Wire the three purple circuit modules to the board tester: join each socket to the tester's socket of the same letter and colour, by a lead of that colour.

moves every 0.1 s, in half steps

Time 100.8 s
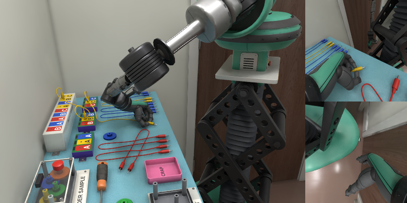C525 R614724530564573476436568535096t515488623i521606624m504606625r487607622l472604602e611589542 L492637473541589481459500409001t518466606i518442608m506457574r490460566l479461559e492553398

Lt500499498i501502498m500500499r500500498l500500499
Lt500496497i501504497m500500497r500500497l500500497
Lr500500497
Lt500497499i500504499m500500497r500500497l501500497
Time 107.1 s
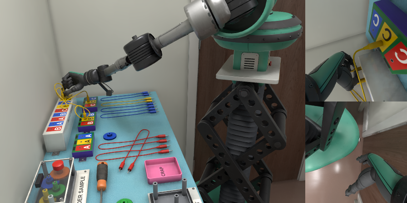C525 R614724530564573476436568536096t515488623i521606624m504606625r487607622l472604602e611589542 L395613506419541458548506412000t516464605i518443608m507455563r490457556l478458551e489555444

L500528498
hold
hold
L500514498
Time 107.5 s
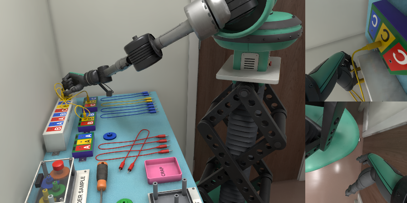C525 R614724530564573476436568536096t515488623i521606624m504606625r487607622l472604602e611589542 L395613506419541459548506412000t514463605i518443608m507455563r490457556l478458551e489555444

L500508500
L498500500
L498496500
L498496502
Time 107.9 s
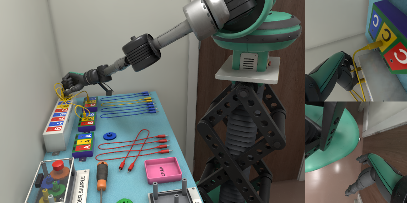C525 R614724531564573476436568535096t515488623i521606624m504606625r487607622l472604602e611589542 L395613506419542459548505412000t515463606i519443608m507455563r490457556l478458551e489555442

hold
Lt504480487i504520486m500499499
Lt505478485i505521484
L500498500t503483489i503517488
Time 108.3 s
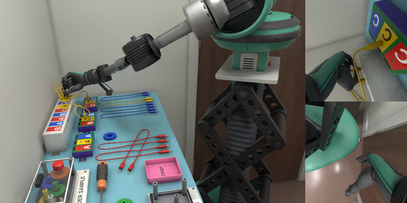C525 R614724531564573476436568535096t515488623i521606624m504606625r487607622l472604602e611589542 L395613506419542458548505412000t516464606i519444608m507455562r490457556l478458551e489555443

Lt501494497i501506497m500501501
L502496502t500501500i499500500
L514490507t500501500i499499500
L527480510502500496500t500502500i500498500
L545466511505502484500t500503500i500497499e481480455
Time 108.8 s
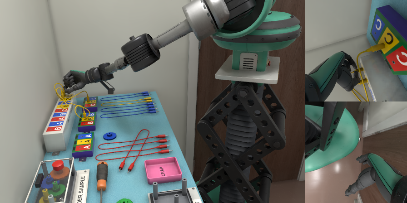C525 R614724531564573476436568535096t515488623i521606624m504606625r487607622l472604602e611589542 L398611508420543459548505412001t516465606i518442609m507456563r490457556l478458551e488554440

L562452506506504472500t500506500i499493499m500501503r500502502l500501501e474468438
L580448497506504462500t501510501i499489499m500500506r500501504l500500503e477466426
L597452488507504454500t500514501i498485500m500500506r500501503l500501504e481468425
L610460479507504448500t499516506i498484504m500500506r500501506l501503504e487470425
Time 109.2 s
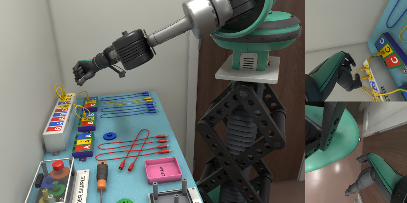C525 R614724530564573476436568535096t515488623i521606624m504606625r487607622l472604602e611589542 L412603508429560463546499411015t516474607i517433608m507456568r490459559l478459553e483548426

L616470474510506445500t498516512i498483512m500500505l501502505e495474429
L620482472510506443500t499514515i499489514r500501505
L620492470508506442500t500507510r500500502
L620504470508504442500i500497504r500500501l500500501
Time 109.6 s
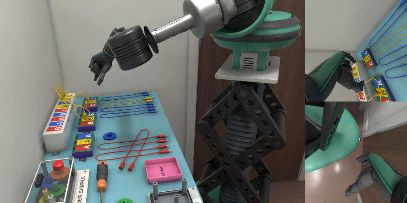C525 R614724530564573476436568535096t515488623i521606624m504606625r487607622l472604602e611589541 L440599503460587472538488408046t515495622i515413622m507456573r490460565l478461559e483544411

L618512470510504443500t501501501m500500501r500500501
L616520470510506443500t500501500
L614528469508506442500e517502453
L612540469508504442500e519506459
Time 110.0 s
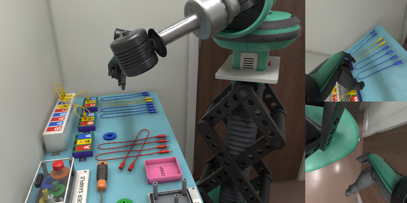C525 R614724531564573476436568535096t515488623i521606624m504606625r487607622l472604602e611589542 L466603497496598479528481406047t515495623i515410624m507456574r490460566l478461559e487544401

L608550471510504443500
L596560474510504447500
L580568479509504451500
L557568484507504458500
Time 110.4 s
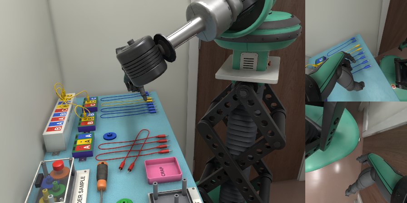C525 R614724531564573476436568535096t515488623i521606624m504606625r487607622l472604602e611589542 L488615492532594485517479404047t515496623i515410624m507456574r490460566l478461559e492549395

L535560490506502468500
L516546495503502480500
L506534498503502490500
L502518500500500496500
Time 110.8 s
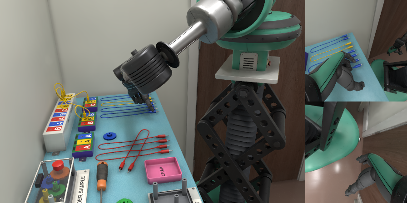C525 R614724531564573476436568535096t515488623i521606624m504606625r487607622l472604602e611589542 L493625490546588487511479403047t515496623i515410624m507456574r490460566l478461559e494554396

hold
hold
hold
hold
L500512500
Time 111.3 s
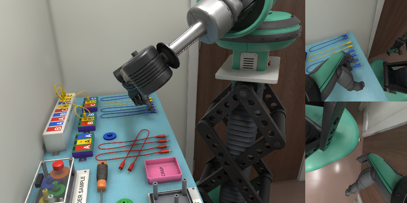C525 R614724531564573476436568535096t515488623i521606624m504606625r487607622l472604602e611589542 L493626490547587487512479403047t515496623i515410624m507456574r490460566l478461559e494554396

L500522500
L500526500
L498520498
L501512490
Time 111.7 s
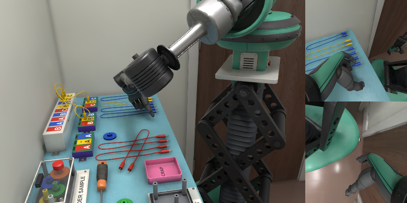C525 R614724531564573476436568535096t515488623i521606624m504606625r487607622l472604602e611589542 L493630490547587487512479403047t515496623i515410624m507456574r490460566l478461559e495556397

L501504478
L502500464
L505500454
L505500450
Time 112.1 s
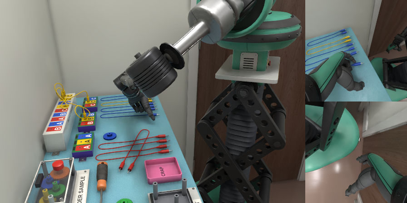C525 R614724531564573476436568535096t515488623i521606624m504606625r487607622l472604602e611589542 L494631482547587487512479403047t515496623i515410624m507456574r490460566l478461559e497554392

L505498454i500501501
L504490476
L500480506i500501500
L493476550e480504533
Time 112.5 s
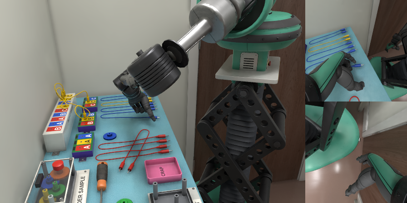C525 R614724530564573476436568536096t515488623i521606624m504606625r487607622l472604602e611589542 L494628479547587487512479403047t515496623i515411624m507456574r490460566l478461559e498552387

L491478584500498498500e470516560
L490486590
L491494574500498500500
L495498542500498502500
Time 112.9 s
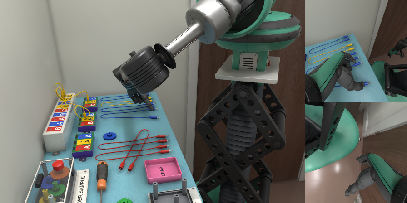C525 R614724531564573476436568535096t515488623i521606624m504606625r487607622l472604602e611589542 L492626496548587488513479403047t515496623i515411624m507456574r490460566l478461559e493555400

L499500514
hold
hold
hold
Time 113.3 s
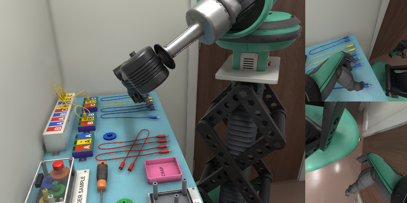C525 R614724530564573476436568535096t515488623i521606624m504606625r487607622l472604602e611589542 L492626497547587488513479403047t515496623i515411624m507456574r490460566l478461559e492556402

hold
L500510500
L498520498
L500524498
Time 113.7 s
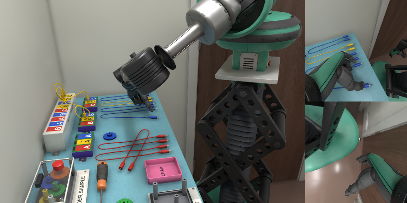C525 R614724531564573476436568535096t515488623i521606624m504606625r487607622l472604602e611589542 L492629497547587488513479403047t515496623i515411624m507456574r490460566l478461559e493557402

L500518498
L500510496
L501504490
L503500482
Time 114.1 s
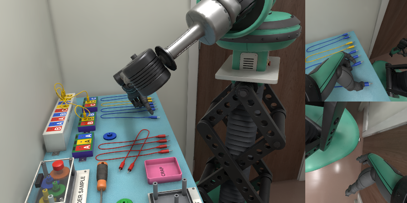C525 R614724531564573476436568535096t515488623i521606624m504606625r487607622l472604602e611589542 L492631496547587488513479403047t515496623i515411624m507456574r490460566l478461559e493558402

L503498478
L501500484
L500500494
hold
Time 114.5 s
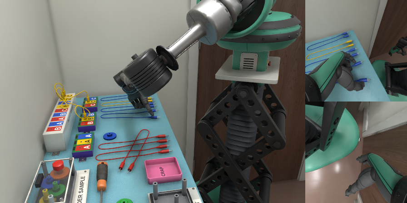C525 R614724530564573476436568535096t515488623i521606624m504606625r487607622l472604602e611589542 L493631493547587488513479403047t515496623i515411624m507456574r490460566l478461559e494557399

hold
hold
hold
hold
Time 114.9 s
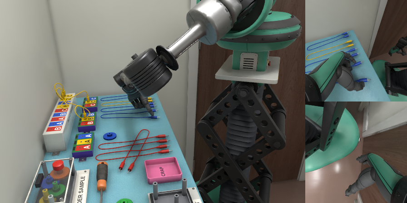C525 R614724531564573476436568535096t515488623i521606624m504606625r487607622l472604602e611589542 L493631493547587488513479403047t515496623i515411624m507456574r490460566l478461559e494557399

L502504506t500498497i500504493
L501510514t500496493i500505492
L501512514t500496493i500504492
L503512510t500495491i500504492
